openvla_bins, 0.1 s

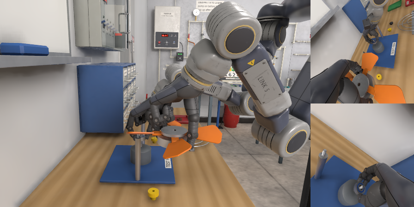R -48 111 729, -2 98 20, -100 -4 6, 20, tips 9 29 123, 26 65 125, 6 65 125, -10 43 56, -22 42 51. L 41 70 457, -2 98 21, 71 16 -69, 63, tips 15 -7 124, 24 -84 125, 7 -85 125, -10 -43 56, -22 -42 51. Base. Camera 359, 2 -98 -21

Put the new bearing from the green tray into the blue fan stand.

128 129 128 127 171 138 14 128 128 128 128 128 128 128 128 128 128 128 128 128 128 128 128 128 128 128 128 128 126 128 128 128 128 128 128 128 128 128 128 128 128 128 128 128 128 128 128
